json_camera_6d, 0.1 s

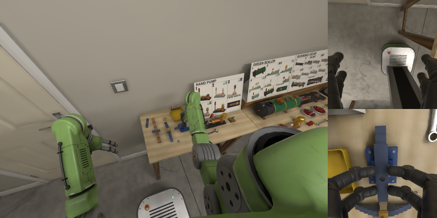R 160 105 853, 0 64 77, 28 74 -61, 14, tips 18 -16 130, 18 15 130, -18 15 131, -18 -15 131. L -322 222 598, 0 64 77, 95 -23 19, 126, tips 18 74 147, 18 -74 147, -18 -74 147, -18 74 147. Base. Camera 781, 0 -64 -77
{"right": {"position": [0.160, 0.105, 0.853], "rotation": [0.959, -0.219, 0.180, 0.283, 0.736, -0.615], "gripper": 0.014, "thumb": [0.018, -0.016, 0.130], "index": [0.018, 0.015, 0.130], "middle": [-0.018, 0.015, 0.131], "ring": [-0.018, -0.015, 0.131]}, "left": {"position": [-0.322, 0.222, 0.598], "rotation": [-0.297, -0.734, 0.611, 0.955, -0.229, 0.190], "gripper": 0.126, "thumb": [0.018, 0.074, 0.147], "index": [0.018, -0.074, 0.147], "middle": [-0.018, -0.074, 0.147], "ring": [-0.018, 0.074, 0.147]}, "base": [0.000, 0.000, 0.000]}

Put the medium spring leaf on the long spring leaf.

{"right": {"position": [0.159, 0.106, 0.855], "rotation": [0.959, -0.218, 0.180, 0.283, 0.736, -0.615], "gripper": 0.000, "thumb": [0.018, -0.015, 0.129], "index": [0.018, 0.010, 0.128], "middle": [-0.018, 0.009, 0.128], "ring": [-0.018, -0.009, 0.128]}, "left": {"position": [-0.322, 0.222, 0.598], "rotation": [-0.297, -0.735, 0.610, 0.955, -0.229, 0.190], "gripper": 0.126, "thumb": [0.018, 0.074, 0.147], "index": [0.018, -0.074, 0.147], "middle": [-0.018, -0.074, 0.147], "ring": [-0.018, 0.074, 0.147]}, "base": [0.000, 0.000, 0.000]}
